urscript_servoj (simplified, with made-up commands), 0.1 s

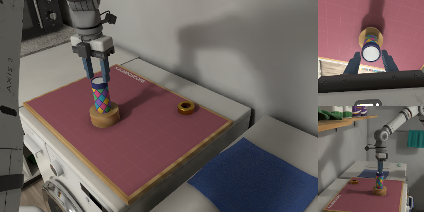R joints -47 37 86 -1 57 27, 471 439 175, 1 -1 -100, 34 -94 1, 48. Torso joints 550. Base. Camera 115 -247 574, 54 63 -56, 74 -67 -4
servoj([-0.8209, 0.6470, 1.5039, -0.0099, 0.9904, 0.4777])
rq_move(143)
set_torso([0.550])
set_base([0.000, 0.000, 0.0000])

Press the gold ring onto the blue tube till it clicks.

servoj([-0.7949, 0.6428, 1.4891, -0.0090, 1.0092, 0.4511])
rq_move(79)
set_base([0.000, 0.000, -0.0004])
